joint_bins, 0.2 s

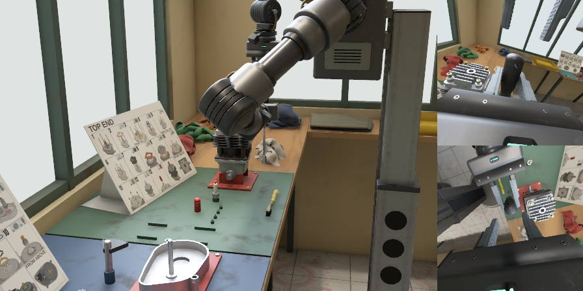R joints 114 -4 -98 133 -67 12 -41, 297 -11 1183, 0 -1 -100, 100 -1 0, 50. L joints 49 43 -109 127 13 2 -140, 299 -4 1095, 6 -100 -8, -100 -6 3, 33. Torso joints 916. Base. Camera 6 1567 1435, 26 -92 -28, -96 -27 -1

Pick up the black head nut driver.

128 125 130 127 127 130 124 115 125 128 128 129 130 131 121 53 128 128 128 128
